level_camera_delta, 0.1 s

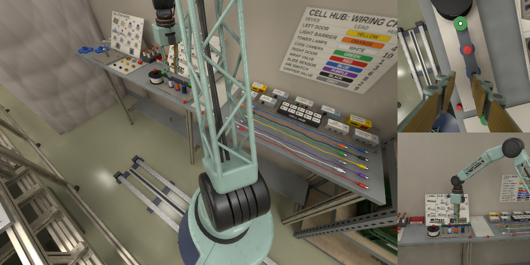R -157 461 849, -1 100 1, 85 0 52, 35. Base. Camera 612, 0 77 63, 100 0 0

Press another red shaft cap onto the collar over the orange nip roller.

R525510455499542500500 B500500500
